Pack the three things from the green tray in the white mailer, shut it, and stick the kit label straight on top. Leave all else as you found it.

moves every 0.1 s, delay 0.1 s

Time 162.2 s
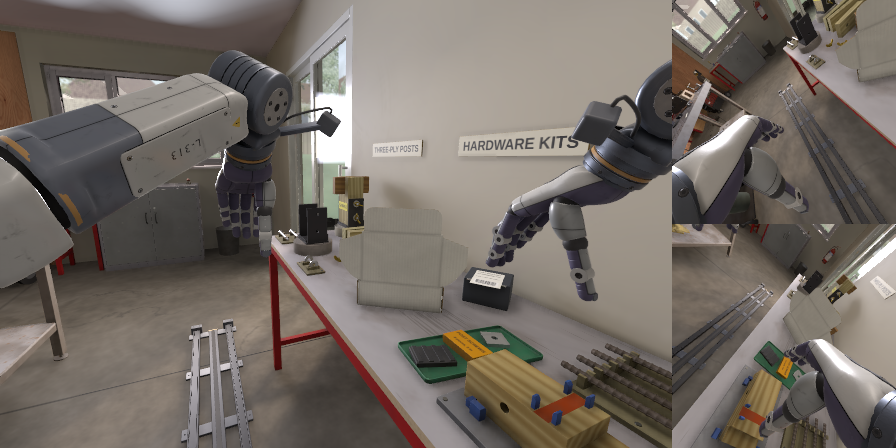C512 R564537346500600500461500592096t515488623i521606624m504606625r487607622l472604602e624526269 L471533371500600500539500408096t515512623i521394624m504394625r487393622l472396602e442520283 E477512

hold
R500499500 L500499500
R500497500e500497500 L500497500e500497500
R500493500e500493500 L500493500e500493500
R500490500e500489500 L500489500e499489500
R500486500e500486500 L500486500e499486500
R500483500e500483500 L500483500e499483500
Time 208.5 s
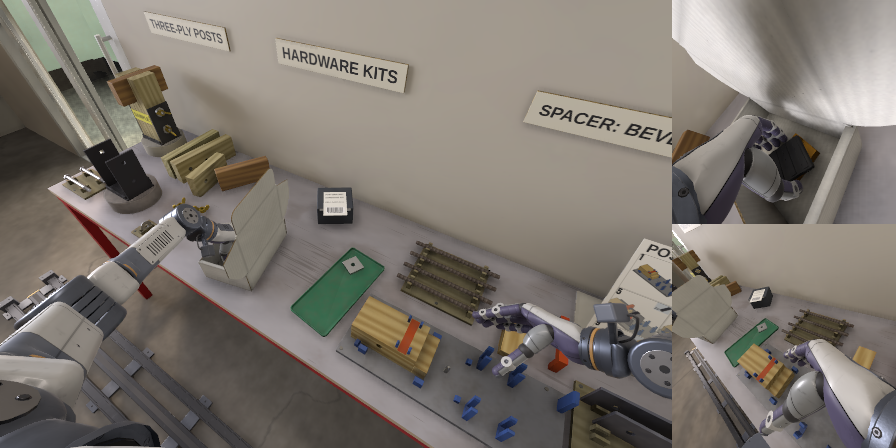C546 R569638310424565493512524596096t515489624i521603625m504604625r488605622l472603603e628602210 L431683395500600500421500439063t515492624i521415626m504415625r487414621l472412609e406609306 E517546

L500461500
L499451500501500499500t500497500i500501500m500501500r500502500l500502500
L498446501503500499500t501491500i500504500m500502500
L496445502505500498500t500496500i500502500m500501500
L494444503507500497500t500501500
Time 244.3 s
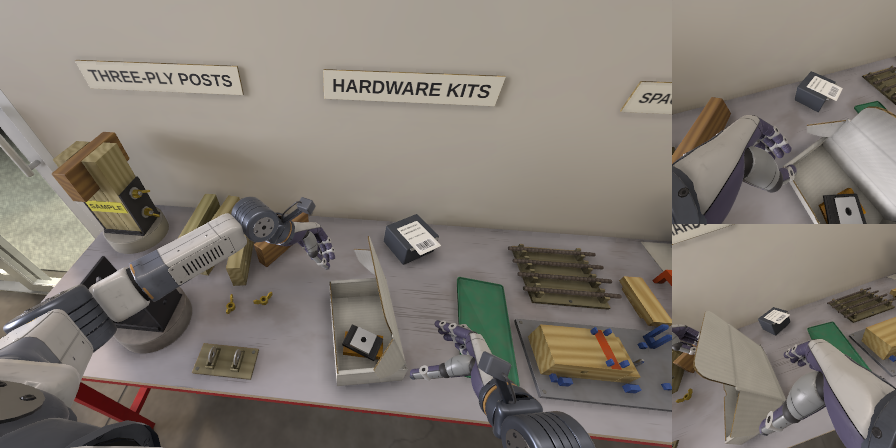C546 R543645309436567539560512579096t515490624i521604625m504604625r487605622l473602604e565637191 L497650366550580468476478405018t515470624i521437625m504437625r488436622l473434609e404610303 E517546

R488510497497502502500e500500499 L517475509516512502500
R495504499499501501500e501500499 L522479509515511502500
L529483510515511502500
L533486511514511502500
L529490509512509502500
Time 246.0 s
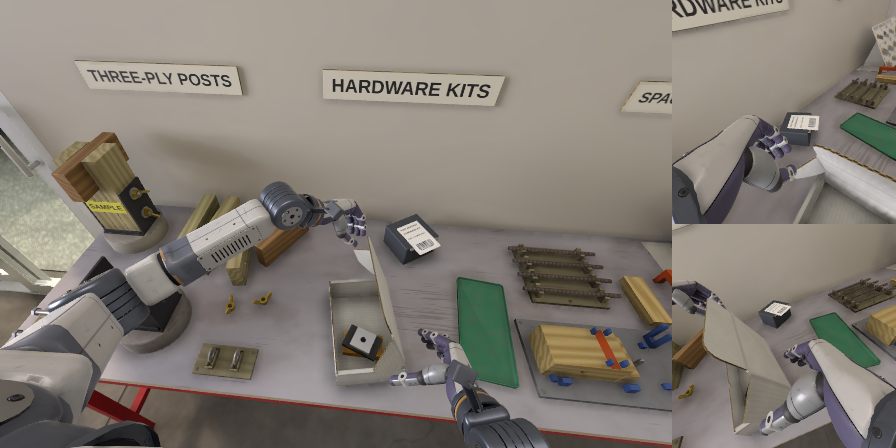C546 R536650308438567541563511577096t515490624i521604625m504604625r487605622l473602604e565636189 L513640373545589489450514414018t515470624i521437625m504437625r488436622l473434609e412610310 E517546

R491509501503499499500 L502515497501500495500
R492509502502499499500e496500499 L507516497500500498500
R493509503501500499500e499500501 L509516497
R494508504e502501504 L509515498
R495508503e504501504 L508513499
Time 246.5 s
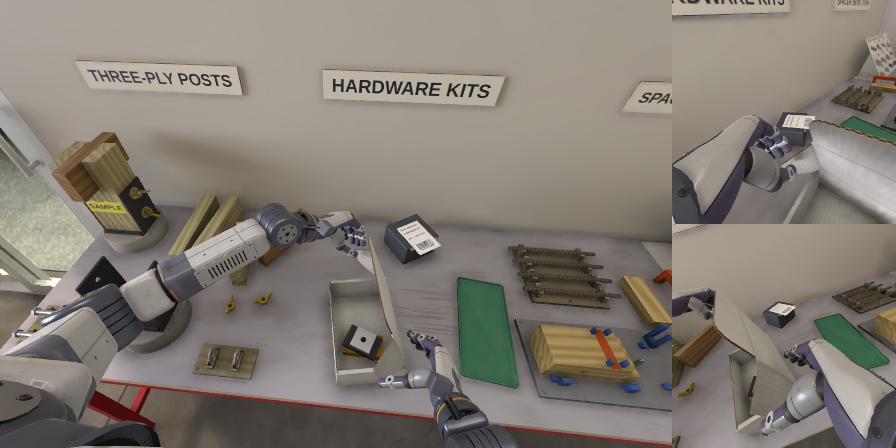C546 R532654309439567543562506578096t515490624i521604625m504604625r487605622l473602604e564636188 L515647371552585489451519415018t515470624i521437625m504437625r488436622l473434609e412613306 E517546

R497505502e504501503 L505509499
R499502501
hold
Lt500496500i500504500m500505500r500506500l500505500
hold
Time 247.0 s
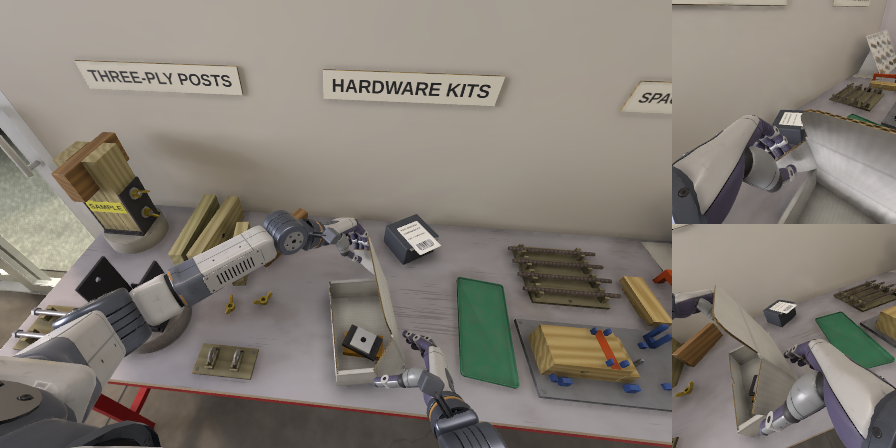C546 R530656309439567543563506578096t515490624i521604625m504604625r487605622l473602604e565636189 L517651371552585489451519415018t515470624i521437625m504437625r488436622l473434609e414615305 E517546

Lt500496500i500505500m500505500r500506500l500505500
Lt500496500i500505500m500505500r500506500l500506500
Lt500496500i500505500m500505500r500506500l500505500
Lt500496500i500505500m500505500r500506500l500506500
Lt500496500i500505500m500506500l500505500
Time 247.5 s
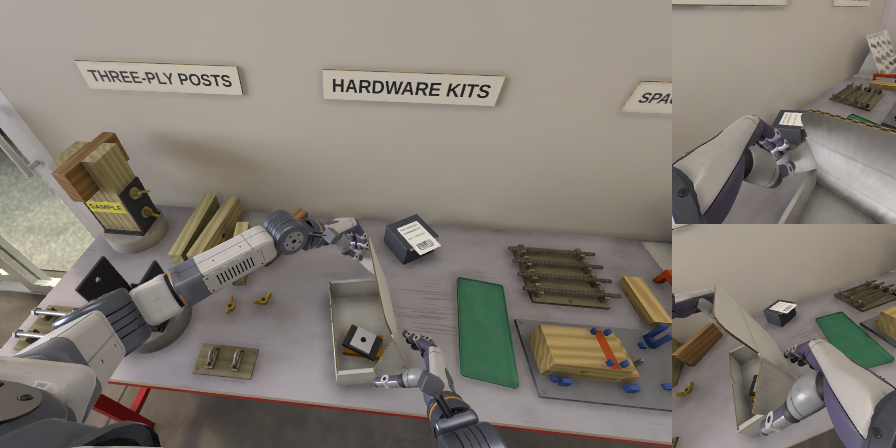C546 R530656309439567543562506578096t515490624i521604625m504604625r487605622l473602604e565636189 L517651371552585489451519415006t515464624i521443625m504444626r487445622l472443609e414615305 E517546

Lt500496500i500505500l500503500
Lt500496499i500503499m500502499r500504500l500504500
Lt501485494i499507496m500503497
Lt503475489i499512494m500506496
Lt503473487i499513494m501507496r501504498
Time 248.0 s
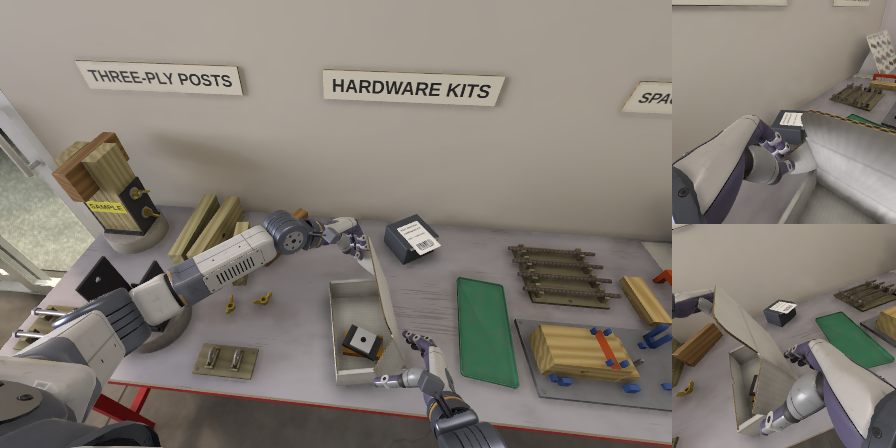C546 R530656309439567543562506578096t515490624i521604625m504604625r487605622l473602604e565636189 L517651371552585489451519415000t515462624i521447625m504448626r487451622l472449610e414615305 E517546

Rt500501500m500499500r500499500l499501500 Li499514494m501508496r501506497l501501500
R499500503501502500500e497501502 Li499515494
R498500506501504499500i500499500e494502504 Lr501504498
R498500506500505499500e492502504 Li498515493
R498500504500505500500e491502503 L501499500500500501500m500509496r500499501
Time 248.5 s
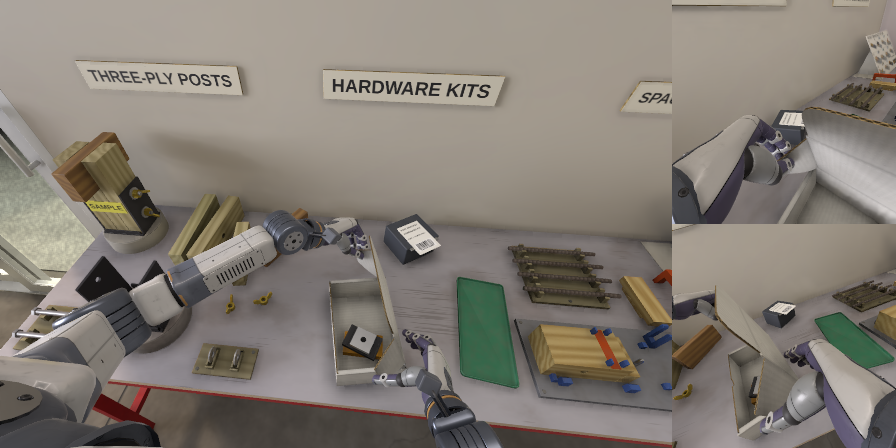C546 R530656311441567545564505576096t515491624i521603625m504603625r488604622l472602603e564636190 L517651371552585489451519415000t516460624i524448625m504447625r488455620l473450610e414615305 E517546

R498500503500506500500t500501501e490502502 L502499500500500502500
R498500503499507500500t501502501i500499500m500499500r500499500l500499501 L502499500
R498500504498508500500t501503501e487502504 L502499499499498502500t502478490i498514494r499498501
R498500505498509500500t501504501m500498500r500498500e491502507 L501499498498495502500t501483493i499512495m501508496r499497501
R499500505498508501500e496503509 L501499497497492502500
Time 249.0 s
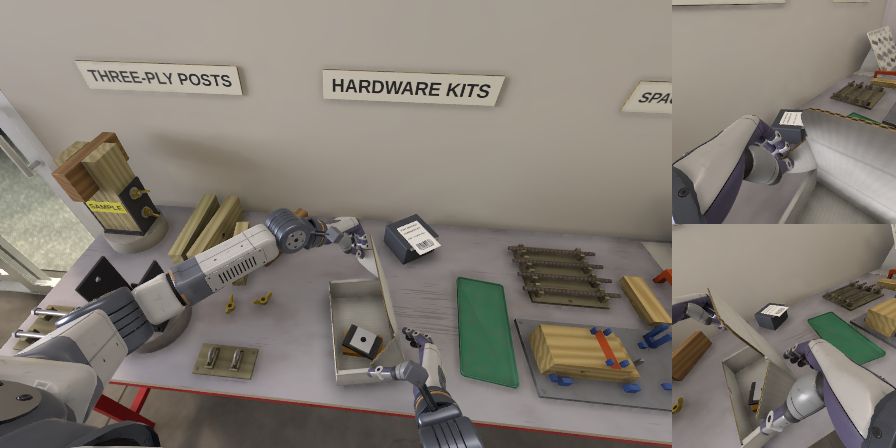C546 R529656313446567551572506569096t514491624i521602625m504603625r488603622l472601604e558637192 L517650371550586489451518414000t516459623i521447625m503447626r488455621l473450610e415615306 E517546

R500500505498505501500t501503501i500498501m500499500r500495500l500498501e498503509 L500499496496489502500
R501499506499503502500i500499500m500499500r500499500l500501500e502503509 L500499494496487502500
R501499506499503502500m500499500l500501500e505502509 L500499494496485501500t502480491i498513494
R500500506500502502500e507502509 L500500493496484500500t502477490i498515494m501509495
R500501506500502502500t501501500i500499500r500496500l500497501e507502508 L499501493495483500500t502475488i498516492m501510494r500499501e509513488
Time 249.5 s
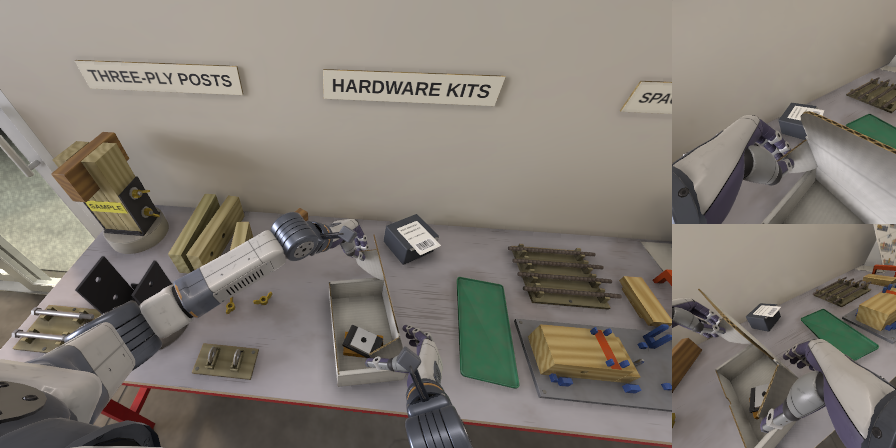C546 R529656315449567554578510561093t515493624i521600625m504601625r488600622l472600605e558639196 L517650369549587494469511406000t516460624i522447625m503447626r488455620l473450610e418620301 E517546

R500501505501502502500t501505501i500497501m500498500r500494500l500496502e507502507 L499501493495483500500
R500501505t501510502i500494501m500497500e507502506 L499500493495483500500m502510495
R500501505501501501500t501513503i500493502m500496501e507501506 L500500492495484500500i494514493
R500501505501502502500t500499500i500501500m500499501r500500499l500501499e507501507 L501500492496483500500
R500500504t500496498m500501500r500504500l500504498e507501506 L501500492496483499500
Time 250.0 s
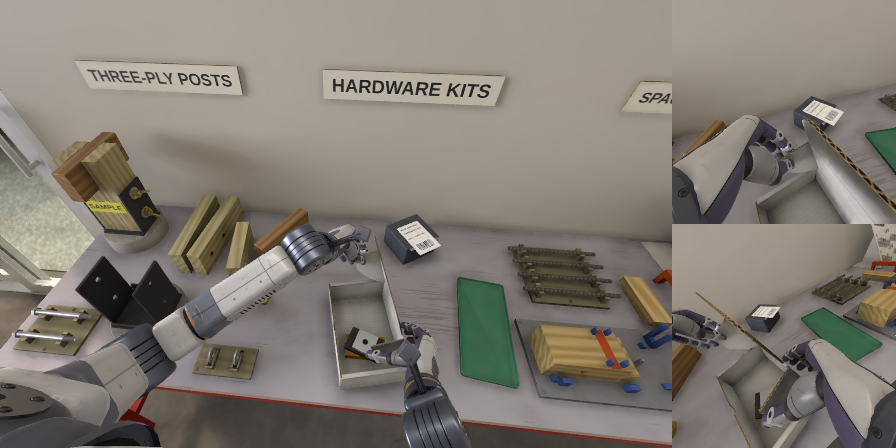C546 R529656318449565556580511559082t515499626i521595626m504598625r488595622l472595607e562640199 L517650366550587501498502400000t516460624i524449625m505447625r488454621l473450610e424627295 E517546

R500501503500501501500t500497499i500501499m500499499r500498500l500499500e507501506 L501500492495483499500
R499500502500501501500t501510502i500495501m500496500e508501506 L501499493496484500500
Rt501521503i500489501m500493500e508500505 L502499495497487500500
Rt501498499i500503499m500502500r500505500l499506497 L502499497498493500500
Rl500506498 L500500499
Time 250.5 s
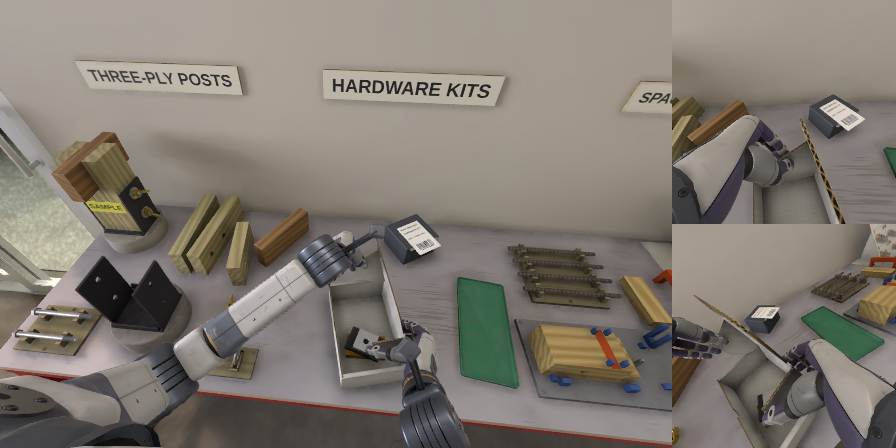C546 R529656320449564558581512558077t515502627i521594626m504594626r488593622l473591608e565640202 L517650363549587509526496403000t515460624i517448624m505447625r487454621l473450610e433632290 E517546

Rt501487496i500506499m500505500l500506497
Rt501492497i500502500l499505498
L500500500
Rt501498499l500501500 Lt501482493i503510496m500508496r500498501
Rt501500500 Lt501480492i503512496m500509496
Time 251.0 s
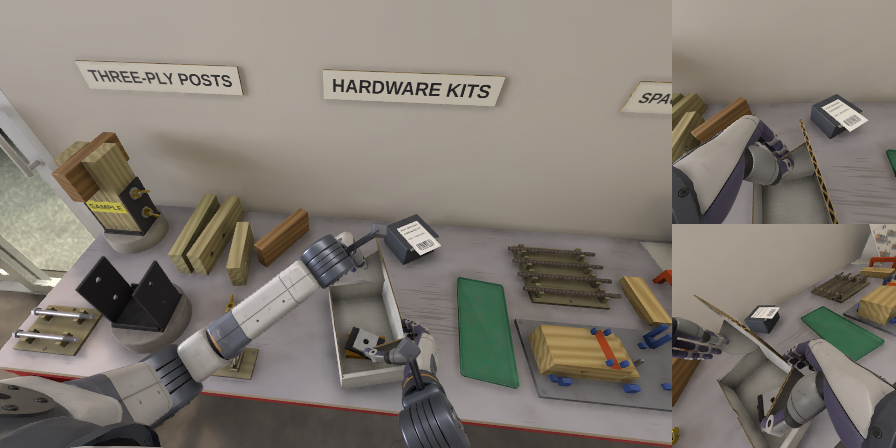C546 R529656320449564558581512558092t515492623i521599625m504599625r488599622l472599605e566640203 L517650362548587509528495404000t515460624i517448624m505447625r487454621l473450610e434632290 E517546

Rt502502501 Lt500482493i502510496
Rt501506502r500497500l500498501 L500500500500500499500i500510496
R501500500498497498500i500498500m500498500r500498500l500499500 L498502499500499497500
R502500501495494495500t500506502 L495504498500498495500t500481492m500509495
R503500501494493494500t500506501i501500500m501500500r500497500l500498501 L494505498500497493500
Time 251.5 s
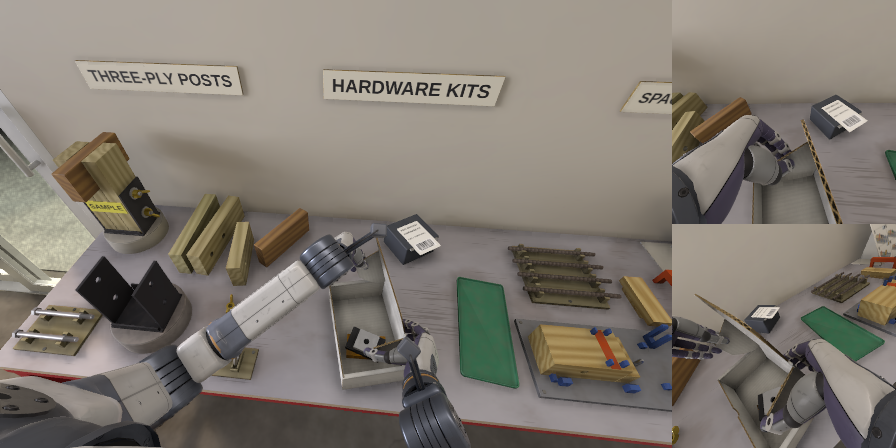C546 R529657320449565556580512559089t515494624i521598626m504598625r488597622l472597606e567640203 L517650363550586510528495404000t516460624i521448625m505447626r488453622l473450610e433633290 E517546

R501500501495493494500t500509502i500498501m500499500 L493506498500497492500t500480491i500511495
R497502500497493491500t501513501i500494501m500497500r500497500 L490510497500497488500t501477490i499512495
R492504500499494488500t502517501i499489502m500494500 L487514496500497485500t501474488i499513494m500510495r500501500
R488506500500495486500t502522500i499485502m500492500e497502509 L486517496501498482500
R487507500500495486500t502514500i500488501 L486518497502499481500r500501499
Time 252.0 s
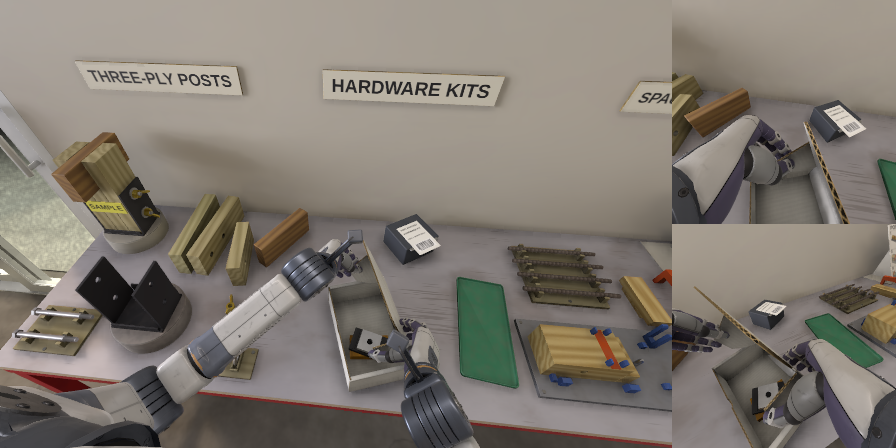C546 R528658319454576546574505567079t515503625i521597626m504597625r488594622l472595607e570640209 L513654362563576513531490406000t516460624i521448625m505447625r487452622l473450610e426635281 E517546

R488508500499494486500t501505500i500493500r500495500l500496502 L487518498502500481500
R490508499498494486500t500498499i501496499m500497500r500492500l500493502 L489518498502500483500
R490508499498494487500t500499499r500492500l500493502 L490517499502500484500
R492508500498495489500t500500499 L492515499502499486500r501503499
R495505500499497493500t500501500l500498500 L495510499501499491500
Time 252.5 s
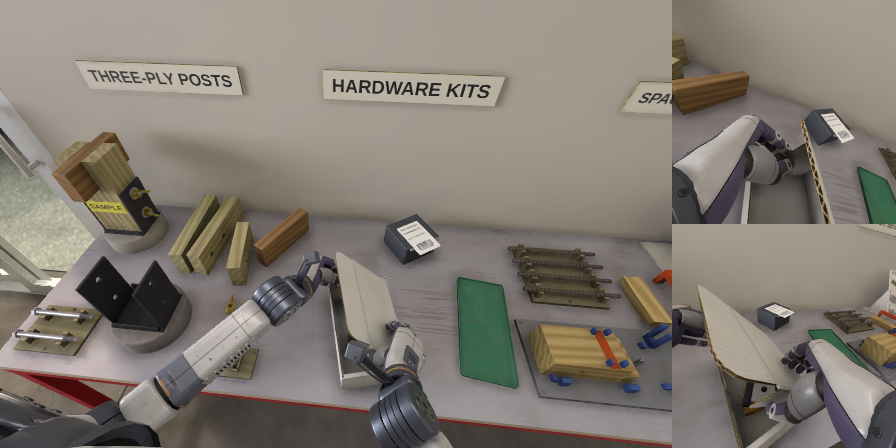C546 R524662319470586541567488574064t515510625i521590626m504589625r488587622l473588609e568641213 L508661361584553515528484405000t516460624i522448625m504447625r487453621l473450610e417635269 E517546

Rt500501500i500498500r500499500
R500501500t501500500 L501501500
Rt501500500
Ri500499500 Lm501511494r500499500
hold
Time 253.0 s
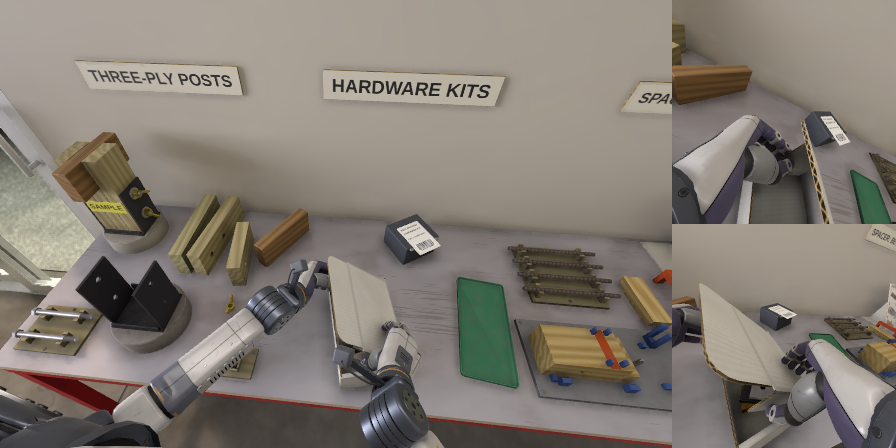C546 R523663319474588540564485575067t514508624i521590625m504589625r488585622l473586609e567641214 L507663360587546517527483405000t516460624i522448625m504447625r488455621l473450610e416635267 E517546

Rt501501500
R502501500500496499500t501500500i500499500
R504501499501490498500t500499500i500500501
R507502499502485497500t500498500i500502500m500503500r500503500l500503500e533494503
R508502499502483497500t499500500i500501500m500501500r500501500l500502500e539491504
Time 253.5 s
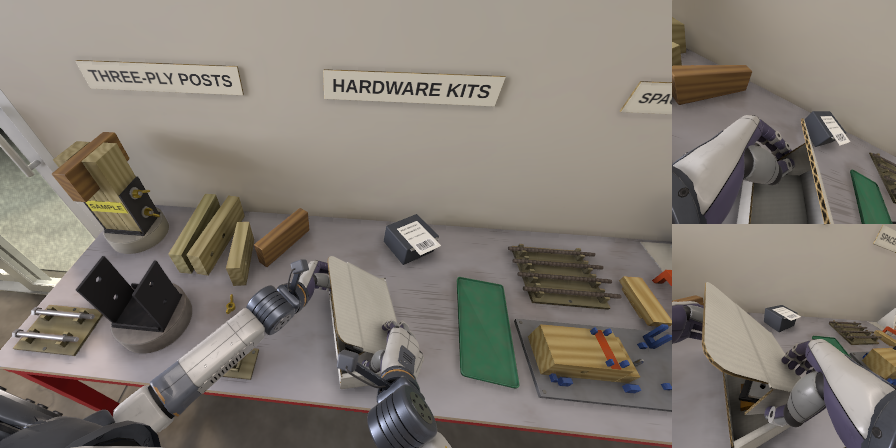C546 R524663318473588538557483581070t515505624i521591626m504589625r488585622l473586609e571641214 L507663360587546517527483405000t516460624i522448625m505447625r488454621l473450610e417635267 E517546

R509502499502482496500t500499500i500502500m500503500r500503500e540489506
R508502499502481495500l500501500
R507501500501483495500t500495500i500505500m500504500r500508500l500508498
R506500500501486496500
R505500500501488497500t501496500
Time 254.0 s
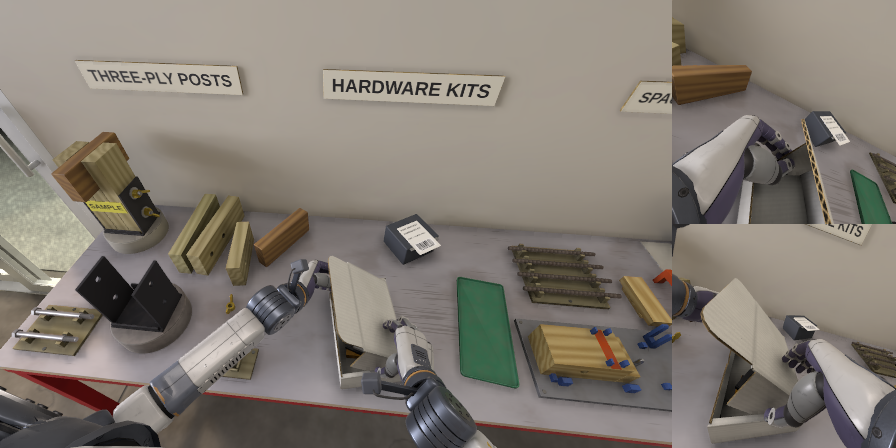C546 R527664317469590532529477593077t514502624i521595626m504593625r488591622l472593608e590635217 L507663360587546517527483405000t516460624i522448625m505447625r488454621l473450610e417635267 E517546

R505500500501489497500t501499500i500498500l500502499
R505500501501490496500i500497500
R505500501500490496500
R505500501500489496500
R505500501501489496500
